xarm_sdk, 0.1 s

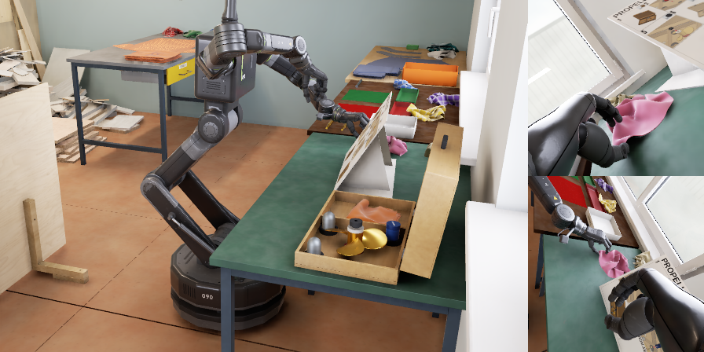R 378 -131 1042, 0 0 -100, 69 73 0, 20, tips 15 29 124, 23 64 126, 6 64 125, -10 40 66, -21 39 60. L 554 149 833, 62 -24 -74, -69 27 -67, 34, tips 15 -22 124, 23 -71 126, 6 -72 125, -10 -40 66, -22 -39 60. Base. Camera 799 -2237 1556, -26 90 -36, 96 28 2
right.set_servo_cartesian([377.9, -130.8, 1042.2, 180.0, -0.1, 136.5])
right.set_gripper_position(177)
right.move_thumb(14.7, 29.2, 124.3)
right.move_index(23.2, 64.3, 125.8)
right.move_middle(6.2, 64.0, 125.2)
right.move_ring(-9.9, 40.3, 66.2)
right.move_little(-21.5, 39.3, 60.0)
left.set_servo_cartesian([554.2, 149.3, 833.0, -138.1, -0.1, -111.3])
left.set_gripper_position(301)
left.move_thumb(15.0, -22.4, 124.4)
left.move_index(23.5, -71.1, 125.6)
left.move_middle(6.5, -71.6, 125.4)
left.move_ring(-10.4, -39.8, 65.8)
left.move_little(-21.5, -39.3, 59.5)
base.move(0.0, 0.0, 0.0)

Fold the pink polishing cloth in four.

right.set_servo_cartesian([378.1, -130.9, 1042.1, 180.0, -0.1, 136.5])
right.set_gripper_position(181)
right.move_thumb(14.7, 28.9, 124.4)
right.move_index(23.2, 64.4, 125.9)
right.move_middle(6.2, 64.2, 125.2)
right.move_ring(-9.9, 40.7, 66.0)
right.move_little(-20.8, 39.5, 59.8)
left.set_servo_cartesian([560.7, 149.2, 833.6, -138.1, -0.1, -111.3])
left.set_gripper_position(299)
left.move_thumb(15.0, -22.8, 124.6)
left.move_index(23.4, -70.6, 125.6)
left.move_middle(6.4, -71.1, 125.3)
left.move_ring(-10.5, -39.8, 65.8)
left.move_little(-21.1, -39.3, 59.0)
